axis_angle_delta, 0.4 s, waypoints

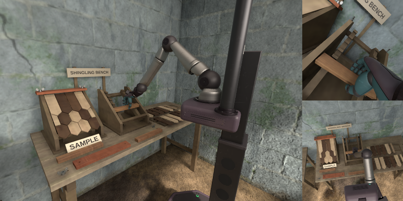R 683 -16 921, 24 -4 -97, 96 -17 24, 45, tips 15 17 124, 22 77 126, 4 77 126, -12 78 122, -27 80 109. Base. Camera -134 812 1264, 55 -80 -25, -81 -58 4

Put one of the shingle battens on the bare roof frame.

position: 0.1 0.0 -0.4; rotation: 0.13 -0.98 -0.15 0.1; gripper: 1.8; thumb: 0.0 0.9 0.0; index: -0.1 -1.1 -0.1; middle: 0.0 -1.0 0.0; ring: 0.0 -1.0 0.0; little: 0.0 -1.2 0.0
